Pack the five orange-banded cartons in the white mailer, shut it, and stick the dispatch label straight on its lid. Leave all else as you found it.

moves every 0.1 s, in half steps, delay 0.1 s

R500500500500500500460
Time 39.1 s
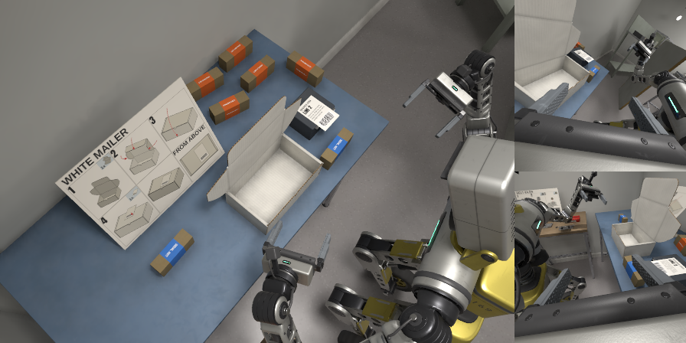C566 R619751401431536438430484569110e685795417 L535749323541532586591474467110e541783235

R491506509499504498460
R476514522499508496460
R454526542498516494485
R434538563496526491500
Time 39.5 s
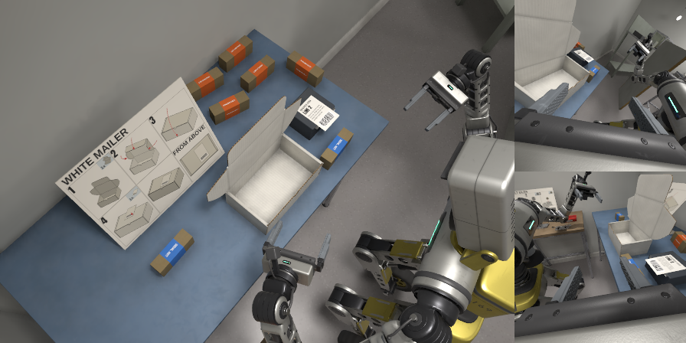C566 R615753404429537441432486572066e685795417 L535749323541532586591474467110e541783235

R420544578496530488500
R414546582495534486500
R411544586495538486500
R411542589495540486500
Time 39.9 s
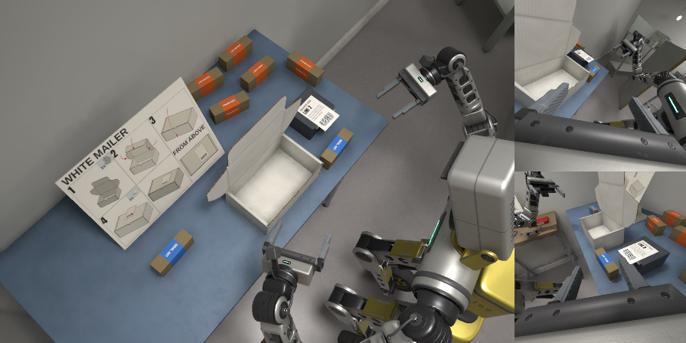C566 R597763421421542456450495586066e685792419 L535749323541532586591474467110e541783235

R413540592496542483500
R416538596495544482500
R418534596495548482500
R424530597495550479500e442466533
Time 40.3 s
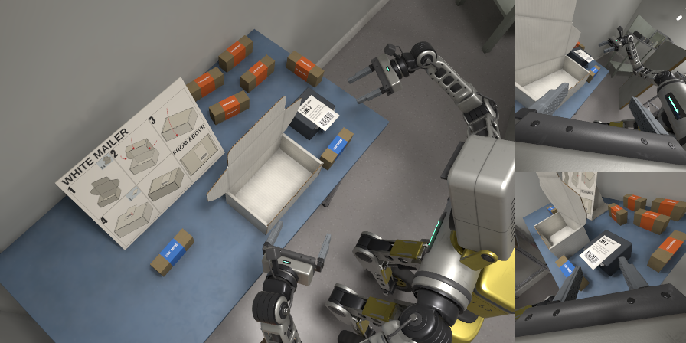C566 R580771438417551477474502597066e682781427 L535749323540532586591474467110e541783235

R430528595497552478500e418488526
R432526591496554476500e403496519
R435524589497554475500
R439522584497554475500
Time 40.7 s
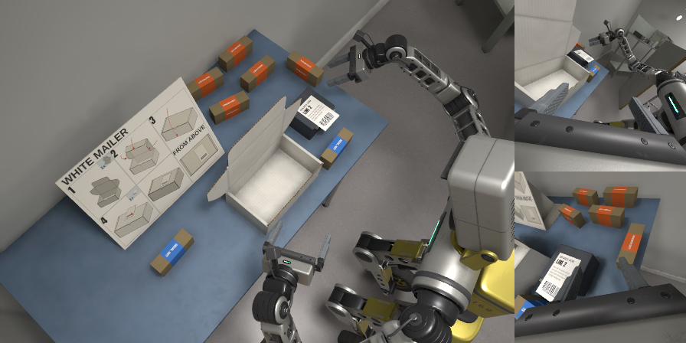C566 R563778461426566509518507598066e665777433 L535749323541532586591474467110e541783235

R444520581497554475500
R448518575496554476500
R458514561498546480500
R468510542500532486500
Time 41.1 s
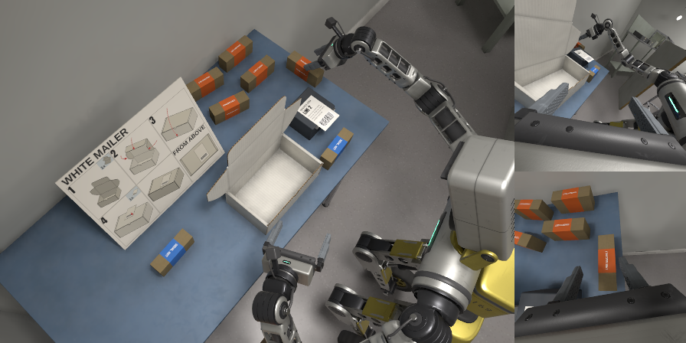C566 R552783477445578529551504586066e641772433 L535749323541532586591474467110e541783235

R483504524499520491500
R492500510
hold
hold
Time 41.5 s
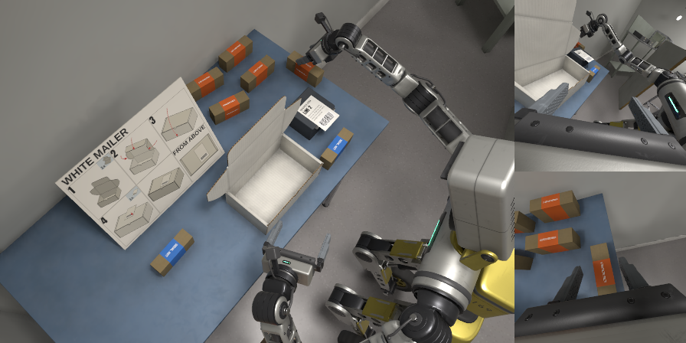C566 R547784483456582536564500577066e630767430 L535749323541532586591474467110e541783235

hold
R498514504500502500500
R496532508
R491544509500502500500
R490548507
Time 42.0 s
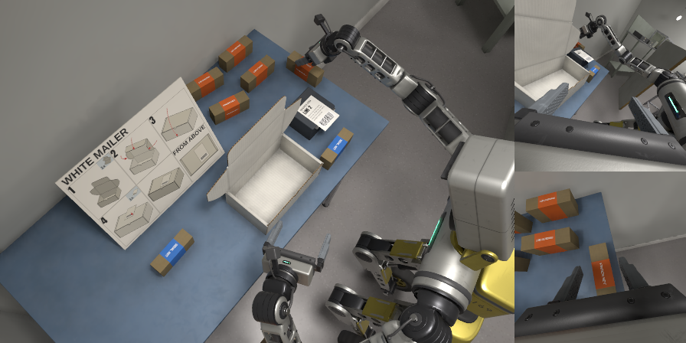C566 R547788484457582537565500576066e629768430 L535749323541532586591474467110e541783235

R492542506
R496530505
R498516501
hold
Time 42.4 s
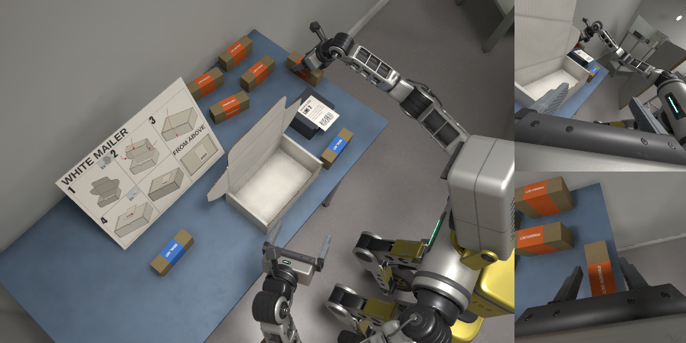C566 R545796485457582537565500576066e629771429 L535749323541532586591474467110e541783235

R500500500
hold
R500498500500500500460
R500500500500500500460
R500500500500500500460
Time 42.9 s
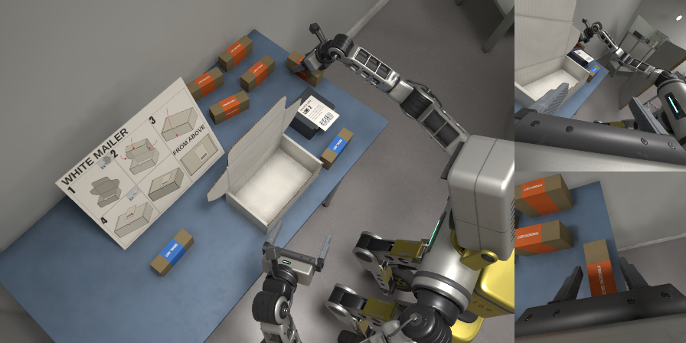C566 R545797485457582537565500576062e629771429 L535749323541532586591474467110e541783235

R500500500500500500462
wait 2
R500498500
R504482495495500503500
R510464483490500507500
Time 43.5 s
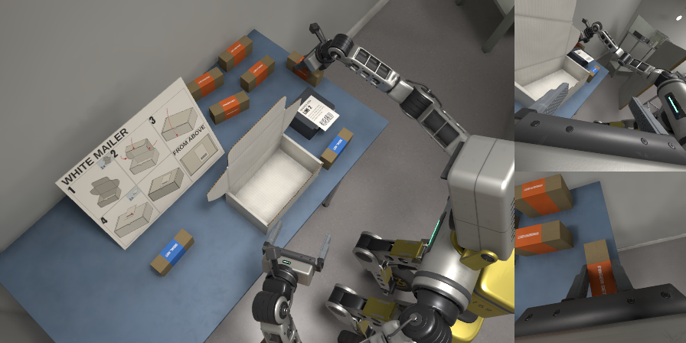C566 R545797485457582537565501576038e629771429 L535749323541532586591474467110e541783235

R524444461487498509500
R535432439482498510500
R544430423481498508500e545506512
R547434414482496505500
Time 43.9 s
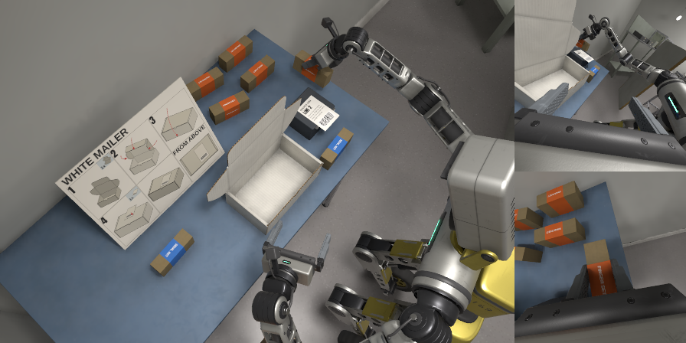C566 R551784475450582528564513575038e635770431 L535749323541532586591474467110e541783235

R544438406483496504500
R541440401483496504500
R533442397483496504500
R523446394485496506500e512484506
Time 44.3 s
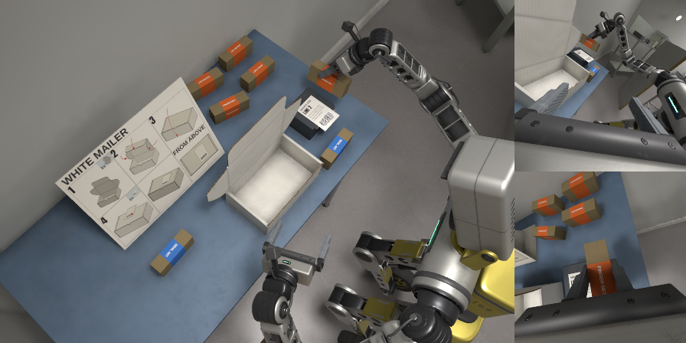C566 R561770454447583517562525575038e644771433 L535749323541532586591474467110e541783235

R512448392486498505500e511470509
R503452388488498504500e501460509
R489456386491498504500e487456506
R476464385493500505500e466458500
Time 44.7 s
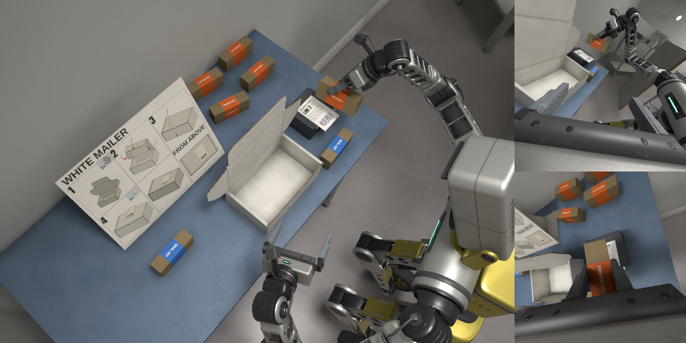C566 R563759430443582509560533573038e646766435 L535749323541532586591474467110e541783235

R461472388498502501500e444456493
R450482393504502499500e432452486
R440498403512502496500e421450477
R430514414519502492500e414444465
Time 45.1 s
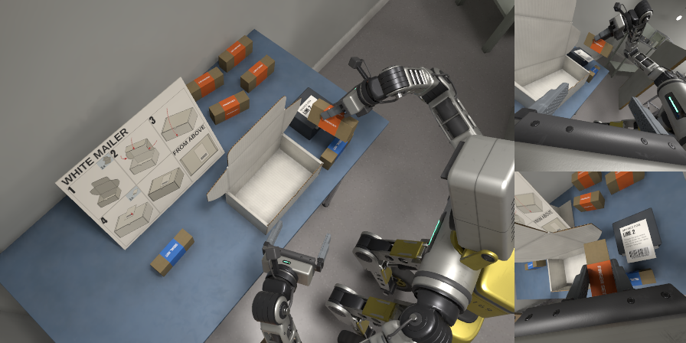C566 R554754406443582511560532573038e634755433 L535749323541532586591474467110e541783235

R422530430529502485500e407440450
R421542446538504481500e409440439
R428548463540502477500e415444430
R439546479540500474500e425458428
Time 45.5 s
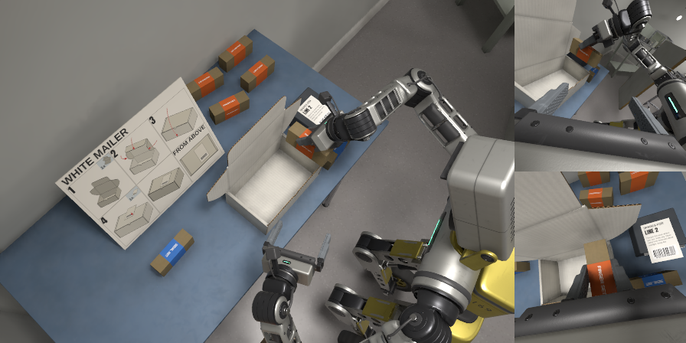C566 R537762392454583532565506576038e614743423 L535749323541532586591474467110e541783235

R457534491531498478500e444478441
R476520497519498485500e466492462
R491510501509498491500e486496483
R497504502503500498500
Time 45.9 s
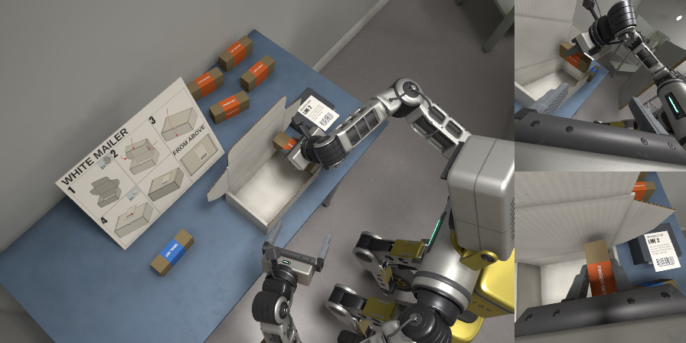C566 R529769390466581548563482575038e602737410 L535749323541532586591474467110e541783235

hold
hold
R502518499
R504538499
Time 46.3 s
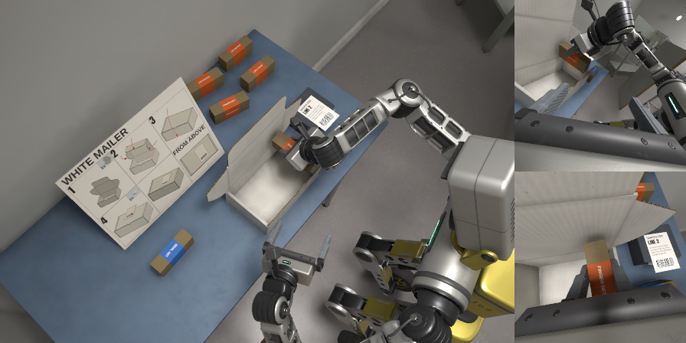C566 R529769390466580549564481575038e602736410 L535749323541532586591474467110e541783235

R501554502
R499562506
R497566507
R500562507
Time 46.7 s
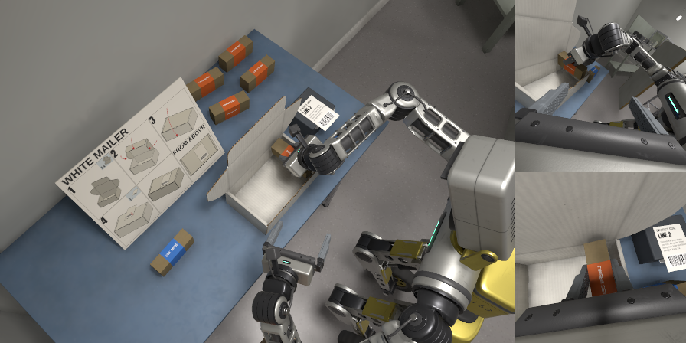C566 R529782391467580549564481575038e602742411 L535749323541532586591474467110e541783235

R502554506
R503546505
R504534502
R502522503
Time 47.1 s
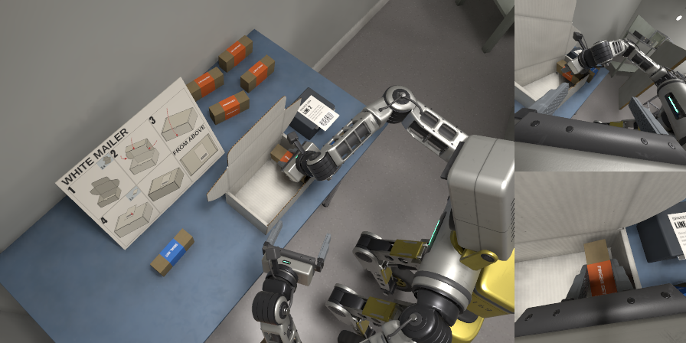C566 R529793392467581549563481575038e602748413 L535749323541532586591474467110e541783235

R501512502
R501508502
hold
hold
hold
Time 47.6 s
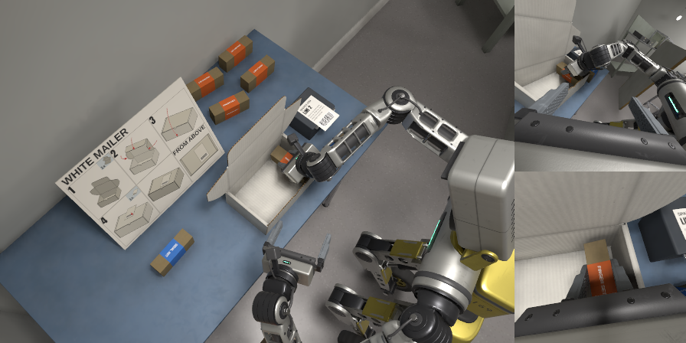C566 R530795392466581549564481575038e603750413 L535749323541532586591474467110e541783235

R500504500500500500510 L494490509498490497500
R500502500500500500504 L485478520497480495500
R500494500 L477464533493466490500
R498480497 L468452542491454487500
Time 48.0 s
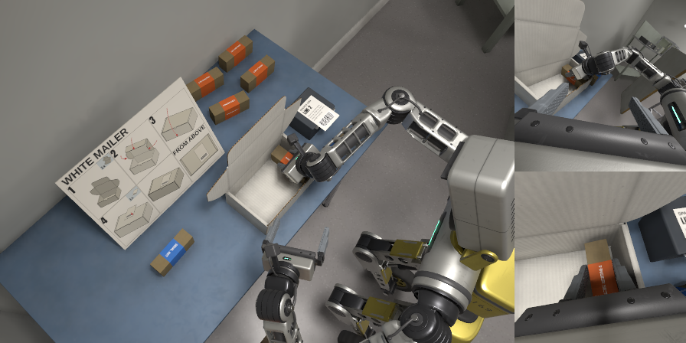C566 R530796393466581549564481575042e603750413 L533746327532533589593471477110e540782235

R495464493 L464444547490448485500
R495450493500498500500 L463444548490444485500
R505438507497488500500 L463446545492444486500
R518434522493476500500 L464446542492444486500
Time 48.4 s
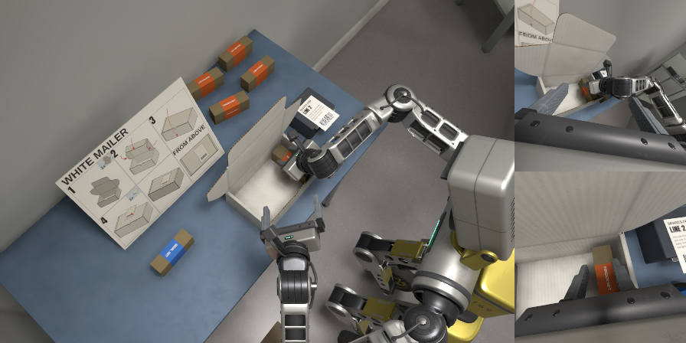C566 R529787391465581548562481576042e602747412 L525734337500539592590460517110e534769238

R538442547491468501500 L467448543492444486500e470436565
R553456568491466501500 L468450542494442485500
R557468582491468501500 L470452538494444485500
R555478586491468501500 L474454533494448487500
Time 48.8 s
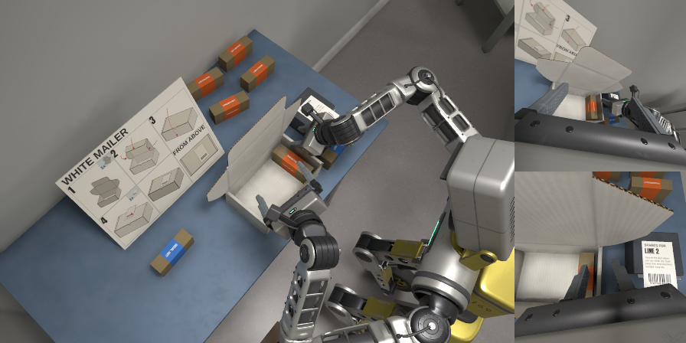C566 R538775403455583533542487590042e617743425 L518723346467545583570453554110e528755251

R553490590491468501500 L480466524495460489500
R548494593492468503500e606516533 L487480516497474492500
R542494595492468503500e595510521 L493490507498486497500
R540494596492468503500
